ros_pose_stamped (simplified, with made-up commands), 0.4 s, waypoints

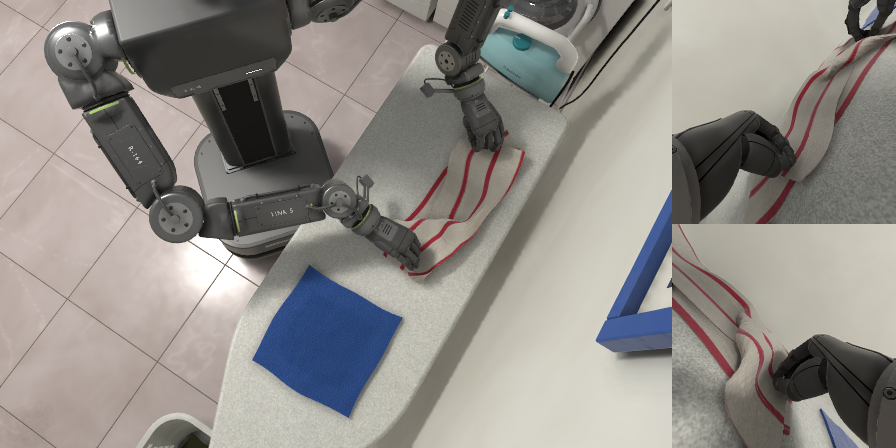R 504 247 893, 40 25 -88, 62 64 47, 0, tips 14 37 103, 18 44 103, 5 38 98, -11 63 102, -23 65 92. L 329 467 893, 34 6 -94, -93 -16 -34, 0, tips 15 -36 103, 17 -44 102, 4 -38 98, -11 -64 102, -24 -66 92. Camera 693 37 2003, -25 8 -96, 31 95 -1
right_pose: {position: {x: 0.5045, y: 0.2474, z: 0.8929}, orientation: {x: 0.376, y: 0.893, z: 0.201, w: 0.141}}
right_gripper: {position: 0.0000}
right_thumb: {thumb_x: 0.0144, thumb_y: 0.0370, thumb_z: 0.1029}
right_index: {index_x: 0.0177, index_y: 0.0442, index_z: 0.1029}
right_middle: {middle_x: 0.0045, middle_y: 0.0381, middle_z: 0.0978}
right_ring: {ring_x: -0.0106, ring_y: 0.0634, ring_z: 0.1021}
right_little: {little_x: -0.0227, little_y: 0.0650, little_z: 0.0917}
left_pose: {position: {x: 0.3289, y: 0.4673, z: 0.8931}, orientation: {x: -0.753, y: 0.634, z: -0.112, w: 0.133}}
left_gripper: {position: 0.0000}
left_thumb: {thumb_x: 0.0152, thumb_y: -0.0365, thumb_z: 0.1029}
left_index: {index_x: 0.0173, index_y: -0.0441, index_z: 0.1023}
left_middle: {middle_x: 0.0040, middle_y: -0.0379, middle_z: 0.0977}
left_ring: {ring_x: -0.0108, ring_y: -0.0642, ring_z: 0.1024}
left_little: {little_x: -0.0235, little_y: -0.0664, little_z: 0.0918}

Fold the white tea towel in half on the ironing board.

right_pose: {position: {x: 0.5239, y: 0.2475, z: 0.8890}, orientation: {x: 0.377, y: 0.893, z: 0.200, w: 0.140}}
right_thumb: {thumb_x: 0.0158, thumb_y: 0.0413, thumb_z: 0.1013}
right_index: {index_x: 0.0170, index_y: 0.0361, index_z: 0.0992}
right_middle: {middle_x: 0.0044, middle_y: 0.0371, middle_z: 0.0971}
right_ring: {ring_x: -0.0106, ring_y: 0.0626, ring_z: 0.1020}
right_little: {little_x: -0.0227, little_y: 0.0655, little_z: 0.0918}
left_pose: {position: {x: 0.3230, y: 0.4949, z: 0.8910}, orientation: {x: -0.754, y: 0.634, z: -0.110, w: 0.133}}
left_thumb: {thumb_x: 0.0157, thumb_y: -0.0409, thumb_z: 0.1015}
left_index: {index_x: 0.0170, index_y: -0.0370, index_z: 0.0989}
left_middle: {middle_x: 0.0041, middle_y: -0.0374, middle_z: 0.0974}
left_little: {little_x: -0.0235, little_y: -0.0666, little_z: 0.0918}
